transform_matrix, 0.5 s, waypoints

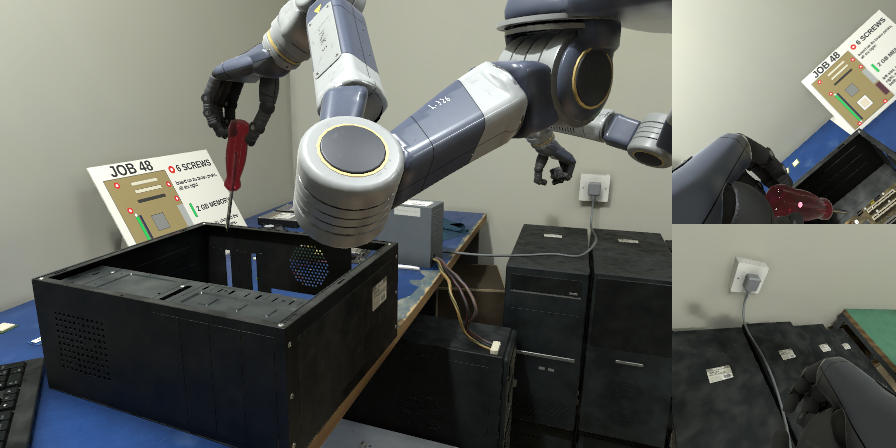R 590 -462 164, 13 -4 -99, -25 -97 0, 8, tips 18 31 106, 18 63 108, 7 43 74, -10 40 66, -22 39 60. L 427 460 360, 23 15 -96, -85 -45 -27, 23, tips 15 -28 124, 20 -66 124, 4 -67 125, -13 -62 121, -28 -65 109. Base. Camera -330 744 411, 84 -49 -24, -51 -86 -2
right matrix: 0.958 -0.254 0.134 0.590 -0.251 -0.967 -0.037 -0.462 0.139 0.002 -0.990 0.164; gripper: 0.008; thumb: 0.018 0.031 0.106; index: 0.018 0.063 0.108; middle: 0.007 0.043 0.074; ring: -0.010 0.040 0.066; little: -0.022 0.039 0.060
left matrix: 0.474 -0.850 0.228 0.427 -0.880 -0.449 0.155 0.460 -0.029 -0.274 -0.961 0.360; gripper: 0.023; thumb: 0.015 -0.028 0.124; index: 0.020 -0.066 0.124; middle: 0.004 -0.067 0.125; ring: -0.013 -0.062 0.121; little: -0.028 -0.065 0.109
base: 0.000 0.000 0.000

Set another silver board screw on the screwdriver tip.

right matrix: 0.957 -0.255 0.136 0.587 -0.252 -0.967 -0.038 -0.461 0.142 0.002 -0.990 0.166; index: 0.017 0.064 0.108; middle: 0.006 0.043 0.073; ring: -0.010 0.040 0.065; little: -0.021 0.039 0.059
left matrix: 0.475 -0.849 0.232 0.423 -0.880 -0.450 0.154 0.461 -0.027 -0.277 -0.960 0.362; gripper: 0.008; thumb: 0.019 -0.067 0.106; index: 0.020 -0.042 0.115; middle: 0.005 -0.054 0.120; ring: -0.013 -0.063 0.121; little: -0.028 -0.066 0.109
base: 0.000 0.000 0.209
